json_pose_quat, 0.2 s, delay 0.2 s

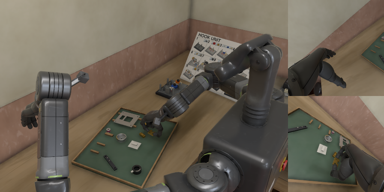R 416 -77 60, 3 0 -100, 100 0 3, 13, tips 17 27 107, 17 65 108, 7 45 64, -10 41 57, -22 42 51. L 480 335 325, 0 0 -100, -100 0 0, 96, tips 15 12 123, 21 -106 124, 4 -106 125, -13 -107 122, -28 -104 102. Base. Camera -129 634 845, 53 -65 -55, -78 -63 -1
{"right": {"position": [0.416, -0.077, 0.060], "rotation": [0.013, 0.708, 0.706, 0.010], "gripper": 0.013, "thumb": [0.017, 0.027, 0.107], "index": [0.017, 0.065, 0.108], "middle": [0.007, 0.045, 0.064], "ring": [-0.010, 0.041, 0.057], "little": [-0.022, 0.042, 0.051]}, "left": {"position": [0.480, 0.335, 0.325], "rotation": [0.001, 0.707, -0.707, 0.001], "gripper": 0.096, "thumb": [0.015, 0.012, 0.123], "index": [0.021, -0.106, 0.124], "middle": [0.004, -0.106, 0.125], "ring": [-0.013, -0.107, 0.122], "little": [-0.028, -0.104, 0.102]}, "base": [0.000, 0.000, 0.000]}

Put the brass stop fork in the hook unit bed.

{"right": {"position": [0.459, -0.173, 0.071], "rotation": [0.008, 0.703, 0.711, 0.006], "gripper": 0.000, "thumb": [0.017, 0.032, 0.104], "index": [0.018, 0.060, 0.106], "middle": [0.007, 0.045, 0.063], "ring": [-0.010, 0.043, 0.056], "little": [-0.021, 0.041, 0.052]}, "left": {"position": [0.480, 0.333, 0.325], "rotation": [0.000, 0.707, -0.707, 0.000]}}
